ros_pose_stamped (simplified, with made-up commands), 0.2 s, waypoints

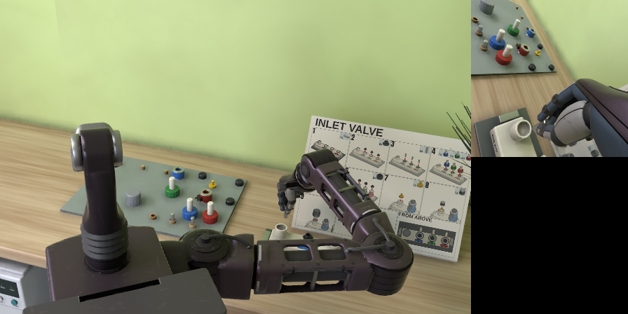R 331 -461 128, 1 1 -100, 100 -5 1, 2, tips 13 31 104, 20 45 106, 5 46 105, -8 35 50, -18 34 45. Base. Camera -581 62 877, 79 -33 -51, -36 -93 5
pose: {position: {x: 0.3315, y: -0.4609, z: 0.1276}, orientation: {x: 0.726, y: 0.688, z: 0.005, w: 0.001}}
gripper: {position: 0.0019}
thumb: {thumb_x: 0.0133, thumb_y: 0.0311, thumb_z: 0.1041}
index: {index_x: 0.0203, index_y: 0.0450, index_z: 0.1055}
middle: {middle_x: 0.0048, middle_y: 0.0461, middle_z: 0.1054}
ring: {ring_x: -0.0081, ring_y: 0.0346, ring_z: 0.0498}
little: {little_x: -0.0184, little_y: 0.0341, little_z: 0.0449}
base: {forward: 0.0000, left: 0.0000, turn_left: 0.000}

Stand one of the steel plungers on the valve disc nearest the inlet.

pose: {position: {x: 0.3065, y: -0.4954, z: 0.1213}, orientation: {x: 0.735, y: 0.678, z: 0.002, w: -0.001}}
gripper: {position: 0.0000}
thumb: {thumb_x: 0.0131, thumb_y: 0.0367, thumb_z: 0.1022}
index: {index_x: 0.0197, index_y: 0.0426, index_z: 0.1047}
middle: {middle_x: 0.0051, middle_y: 0.0426, middle_z: 0.1039}
ring: {ring_x: -0.0081, ring_y: 0.0347, ring_z: 0.0501}
little: {little_x: -0.0182, little_y: 0.0341, little_z: 0.0453}
base: {forward: 0.0001, left: -0.0002, turn_left: 0.001}
